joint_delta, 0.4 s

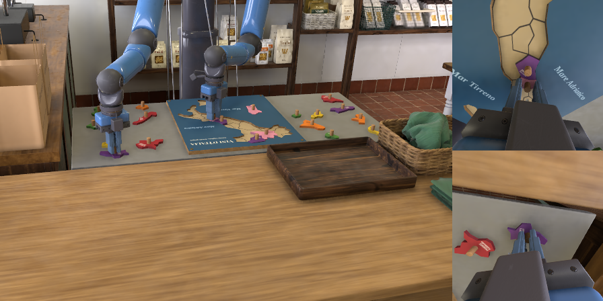R joints 30 35 55 0 -90 -44, 558 -493 11, -1 0 -100, 23 -97 0, 11. L joints -45 15 88 0 -102 74, 392 -101 17, 0 0 -100, 48 -88 0, 25. Torso joints 751. Base. Camera 2019 -691 719, -84 33 -44, 35 94 4

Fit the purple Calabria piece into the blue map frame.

R500494529500477500489 L501502522500476499499 B500500500
